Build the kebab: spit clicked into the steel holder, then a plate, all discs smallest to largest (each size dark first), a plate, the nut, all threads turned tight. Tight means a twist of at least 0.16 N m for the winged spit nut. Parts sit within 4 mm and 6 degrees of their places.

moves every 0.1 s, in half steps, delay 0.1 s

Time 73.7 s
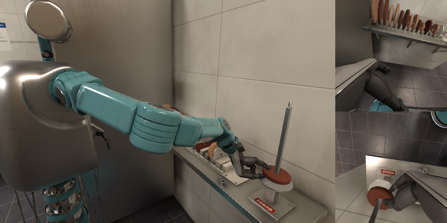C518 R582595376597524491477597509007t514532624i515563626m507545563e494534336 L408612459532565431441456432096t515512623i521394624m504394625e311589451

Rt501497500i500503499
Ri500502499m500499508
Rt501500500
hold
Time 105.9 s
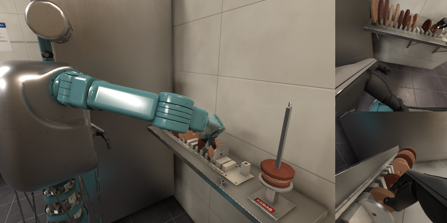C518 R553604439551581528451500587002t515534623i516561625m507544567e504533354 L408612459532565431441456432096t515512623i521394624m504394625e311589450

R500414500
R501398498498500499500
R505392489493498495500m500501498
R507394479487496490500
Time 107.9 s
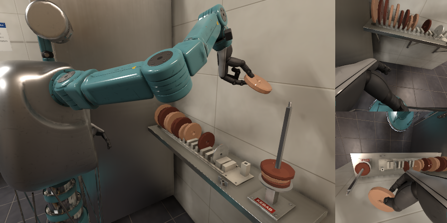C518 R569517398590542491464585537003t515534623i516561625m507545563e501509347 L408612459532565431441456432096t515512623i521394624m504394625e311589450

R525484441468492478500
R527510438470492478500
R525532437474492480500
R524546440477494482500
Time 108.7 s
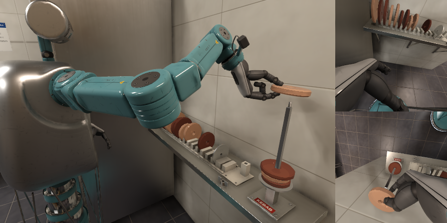C518 R579524374599514491486599501003t515534623i516561625m507545563e494519334 L408612459532565431441456432096t515512623i521394624m504394625e311589450

hold
R499500502
hold
R502510501
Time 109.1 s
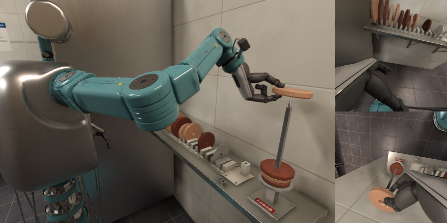C518 R580524373599513491487599500003t515534623i516561625m507545563e493520333 L408612459532565431441456432096t515512623i521394624m504394625e311589450

R504526502
R504540500
R503544499500500504500
R502546501502500510500
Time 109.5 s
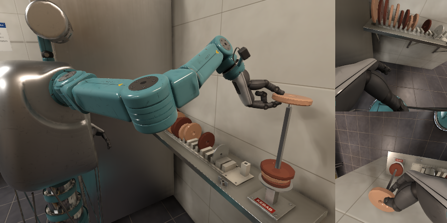C518 R580531373599513491487599500003t515534623i516561625m507545563e492521332 L408612459532565431441456432096t515512623i521394624m504394625e311589450

R501552503503500514500
R502566501502500512500
R500580500501500507500
R501588498500500504500
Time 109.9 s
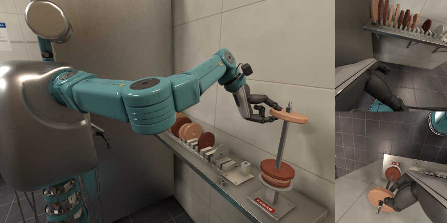C518 R580544374597521491479598502003t515534623i516561625m507545563e492521332 L408612459532565431441456432096t515512623i521394624m504394625e311589450

R502592501500500504500
R502592501t504527488i506471486
R503592499501500503500
R501588498
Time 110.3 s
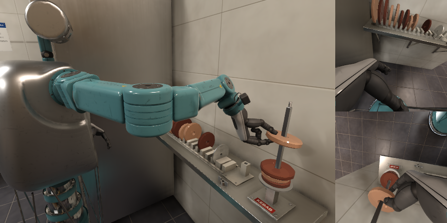C518 R580563374597523491477597502003t515534623i516561625m507545563e492523331 L408612459532565431441456432096t515512623i521394624m504394625e311589450

R503580499501500503500
R503564499
R502542501
R503524499
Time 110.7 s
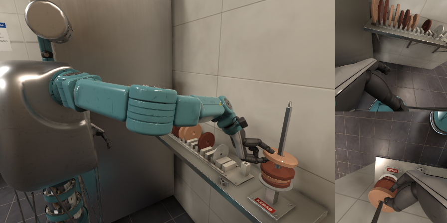C518 R580578374597524491476597502003t515534623i516561625m507545563e493524333 L408612459532565431441456432096t515512623i521394624m504394625e311589450

hold
hold
hold
R502500501499500502500t502514495i503485494
Rt499500500i500499500
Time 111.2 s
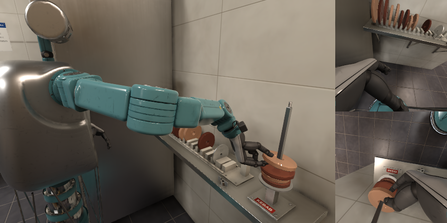C518 R580580374596525491475597502003t515534623i516561625m507545563e493524333 L408612459532565431441456432096t515512623i521394624m504394625e311589450

Rt500499500i500501500
Rt500499500i499501500
Rt501498500i500501500
Ri500501500
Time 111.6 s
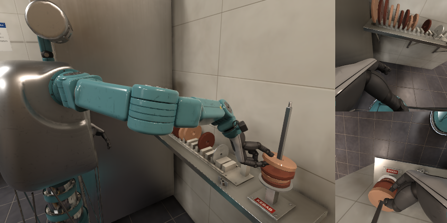C518 R581580374596525491475597502006t515532623i515563625m507545563e493524333 L408612459532565431441456432096t515512623i521394624m504394625e311589450

R500498500
hold
R494502499i500500499
R487510501i500499499
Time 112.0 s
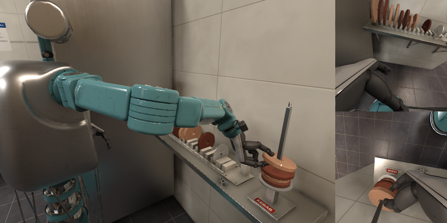C518 R581580374596525491475597502008t515531623i515565625m507545563e493524333 L408612459532565431441456432096t515512623i521394624m504394625e311589450

R480512500
R480508500
R478506501
R473506502
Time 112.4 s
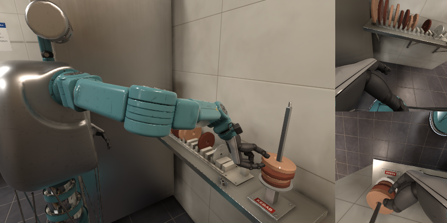C518 R577582374596525491475597502008t516531623i515565625m507545563e492524332 L408612459532565431441456432096t515512623i521394624m504394625e311589450

R463504510504502502500
R451502527508506506500t499499500m500500502
R447502553516510509500t500498501i500500501m500499505
R454506576522514514500m500499504
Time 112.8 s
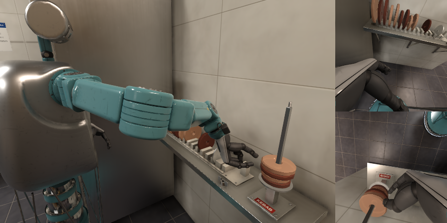C518 R568583378595528489473596507008t515531623i515564625m507545564e490524330 L408612459532565431441456432096t515512623i521394624m504394625e311589450

R462510588527516518500i500500501m499499507
R465512592529516519500
R466510590531516520500m500500505
R466510588531516520500
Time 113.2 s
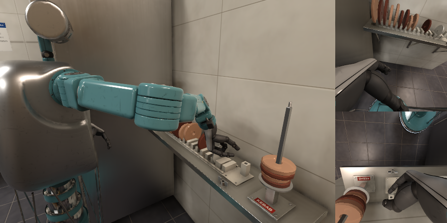C518 R559585396590542485463588529010t515529624i515565626m506543571e496524337 L408612459532565431441456432096t515512623i521394624m504394625e311589450

R468510584531514520500m500500502
R469510578531512520500
R468508573531512518500m500500501e514496528
R470506570531512518500e512492523
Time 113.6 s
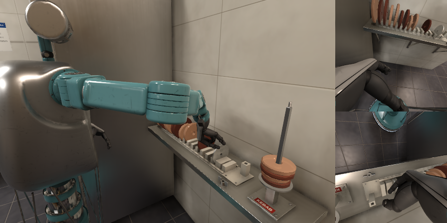C518 R552588414581557487456573552010t515529624i515565626m506543573e501524345 L408612459532565431441456432096t515512623i521394624m504394625e311589450

R473504567533510519500
R475504563533508521500
R475504559533506521500
R474504556533506519500
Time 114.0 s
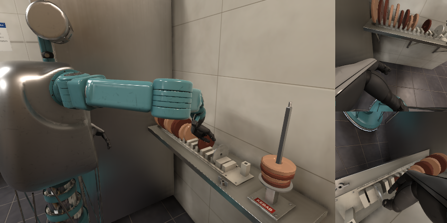C518 R546590428571570497452552570010t515529624i515565626m507543574e503523349 L408612459532565431441456432096t515512623i521394624m504394625e311589450

R474504554533506519500
R477504553533506519500
R478504551533504519500
R476504551533504519500
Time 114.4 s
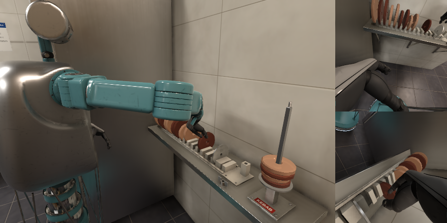C518 R540591440561578511450527582010t515529624i515565626m507543574e504524351 L408612459532565431441456432096t515512623i521394624m504394625e311589450

R480510550531504518500
R488518549528504516500i500501500
R495520537519504511500
R499512517
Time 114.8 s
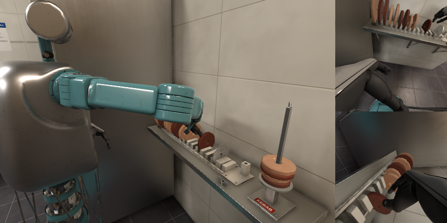C518 R536594451552581526451503587010t515529624i515565626m507543574e505527354 L408612459532565431441456432096t515512623i521394624m504394625e311589450

R501502503504500502500
hold
hold
R514510508t500498500i500501500
